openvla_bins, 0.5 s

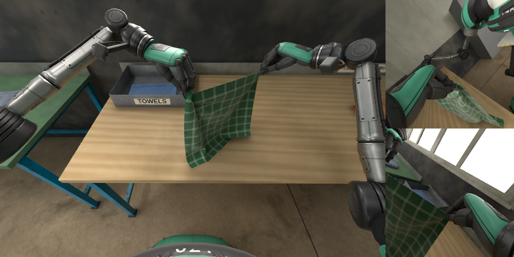R 242 -195 510, -41 29 86, -51 -86 4, 0, tips 12 48 124, 23 50 126, 1 51 126, -13 47 121, -28 49 110. L -20 -102 410, 43 72 54, -82 5 57, 0, tips 14 -49 123, 22 -52 126, 6 -50 125, -13 -47 122, -27 -49 109. Base. Head 0 45. Camera 568, 0 -67 -74

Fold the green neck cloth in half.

110 122 166 138 122 132 1 128 128 128 128 128 128 128 128 128 128 128 128 128 128 128 112 124 164 128 117 117 0 128 128 128 128 128 128 128 128 128 128 128 128 128 128 128 128 128 128 128 128
